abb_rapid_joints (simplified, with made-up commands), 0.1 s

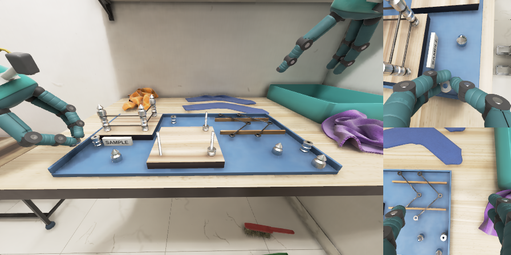R joints 68 80 -28 121 -107 88 -40, 521 -285 194, 45 3 -89, 8 -100 1, 118, tips 0 -69 148, 12 66 149, -12 67 149. L joints 29 68 -6 126 -99 76 -135, 421 241 66, 23 -44 -87, -97 -6 -22, 4, tips 0 12 145, 12 -3 144, -12 -15 147. Torso joints 422. Base. Head -1 28. Camera 193 -1 202, 89 -1 -46, -1 -100 0
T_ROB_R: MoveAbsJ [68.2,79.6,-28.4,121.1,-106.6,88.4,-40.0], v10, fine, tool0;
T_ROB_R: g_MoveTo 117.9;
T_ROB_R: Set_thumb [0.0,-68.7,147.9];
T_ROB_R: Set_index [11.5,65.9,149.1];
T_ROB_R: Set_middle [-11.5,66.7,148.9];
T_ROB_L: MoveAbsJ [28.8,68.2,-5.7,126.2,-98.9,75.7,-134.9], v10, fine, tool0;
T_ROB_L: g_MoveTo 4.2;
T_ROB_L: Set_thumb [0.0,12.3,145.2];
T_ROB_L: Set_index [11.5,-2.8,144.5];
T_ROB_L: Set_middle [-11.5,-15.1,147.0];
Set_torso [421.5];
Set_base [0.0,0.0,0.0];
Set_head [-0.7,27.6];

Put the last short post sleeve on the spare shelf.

T_ROB_R: g_MoveTo 126.1;
T_ROB_R: Set_thumb [0.0,-75.0,146.0];
T_ROB_R: Set_index [11.5,74.5,146.2];
T_ROB_R: Set_middle [-11.5,73.9,146.5];
T_ROB_L: g_MoveTo 0.0;
T_ROB_L: Set_thumb [0.0,8.2,143.8];
T_ROB_L: Set_index [11.5,-3.3,144.9];
T_ROB_L: Set_middle [-11.5,-8.7,144.9];
Set_base [-0.1,0.0,0.0];
Set_head [-0.7,27.4];
